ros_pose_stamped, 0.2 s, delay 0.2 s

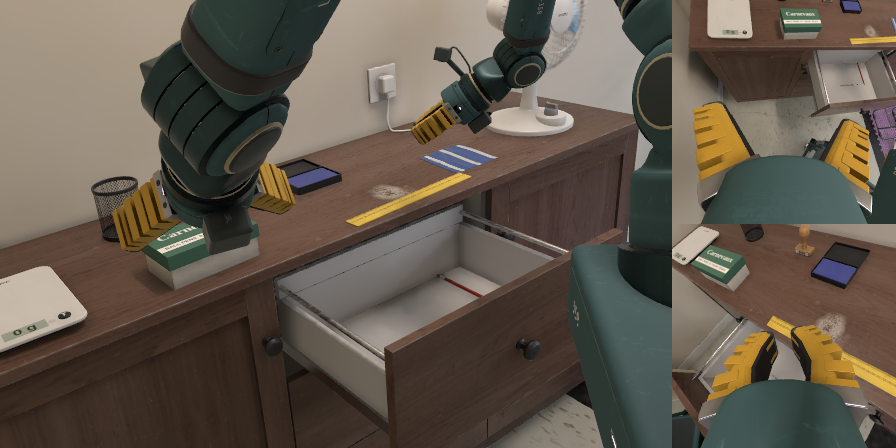R 360 -634 368, 82 -1 -58, -5 -100 -4, 18. L 519 10 499, 36 -65 -67, -86 -51 3, 87. Camera 308 532 734, 17 -89 -42, -99 -15 -8
right_pose: {position: {x: 0.3600, y: -0.6339, z: 0.3678}, orientation: {x: -0.888, y: 0.031, z: -0.459, w: 0.009}}
right_gripper: {position: 0.0182}
left_pose: {position: {x: 0.5189, y: 0.0099, z: 0.4991}, orientation: {x: 0.797, y: -0.448, z: 0.345, w: 0.214}}
left_gripper: {position: 0.0869}

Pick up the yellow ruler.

right_pose: {position: {x: 0.3690, y: -0.6984, z: 0.2963}, orientation: {x: -0.886, y: -0.056, z: -0.460, w: 0.034}}
right_gripper: {position: 0.0000}
left_pose: {position: {x: 0.5189, y: 0.0098, z: 0.4990}, orientation: {x: 0.797, y: -0.448, z: 0.345, w: 0.214}}
left_gripper: {position: 0.0870}
